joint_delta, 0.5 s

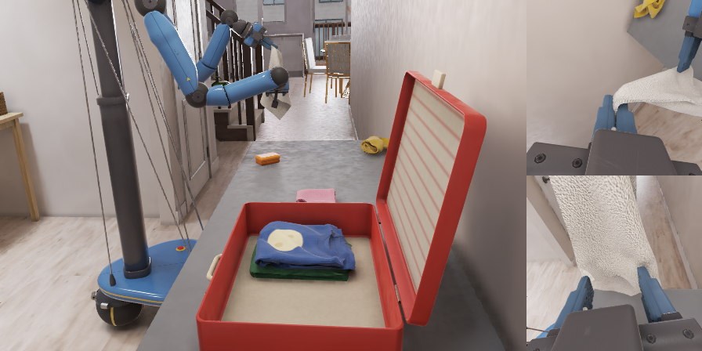R joints 3 16 90 65 -92 -73, 560 -37 248, 13 90 -41, 99 -15 -1, 59. L joints -34 22 126 -28 -97 -73, 569 8 431, 82 0 -57, -57 0 -82, 6. Torso joints 766. Base. Camera 109 -2039 574, 18 93 -32, 98 -20 -4

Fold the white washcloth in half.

R500500499501500499500 L500500500500500500494 B500500500
